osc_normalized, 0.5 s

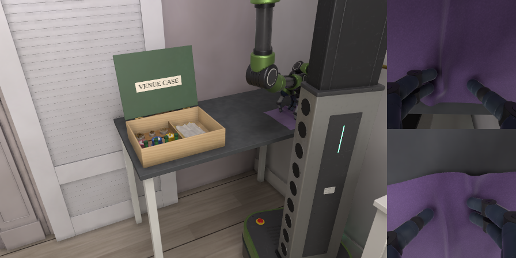R 440 -91 17, 0 0 -100, 19 -98 0, 47, tips 0 -33 146, 12 29 147, -12 32 147. L 282 -120 17, 0 0 -100, 19 -98 0, 43, tips 0 30 146, 12 -28 146, -12 -32 147. Base. Camera -1005 655 715, 88 -12 -46, -16 -99 -4

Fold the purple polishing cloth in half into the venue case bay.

[0.002, -0.001, -0.002, 0.000, 0.000, 0.000, 1.00, 0.000, 0.179, -0.050, 0.000, -0.137, -0.039, 0.000, -0.139, -0.037, 0.004, -0.002, -0.002, 0.000, 0.000, 0.000, 0.54, 0.000, 0.030, 0.020, 0.000, -0.003, 0.013, 0.000, -0.003, 0.011, 0.000, 0.000, 0.000]
